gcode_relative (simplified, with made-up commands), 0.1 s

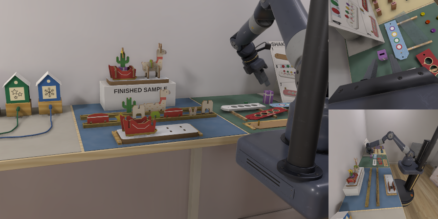R 630 -255 99, -6 -59 -81, -100 8 2, 36. Base. Camera -540 629 371, 90 -32 -28, -33 -94 3

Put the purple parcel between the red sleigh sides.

G91 G1 X0.8 Y-2.0 Z-4.8 A0.2 B-0.1 C0.0 S36.0
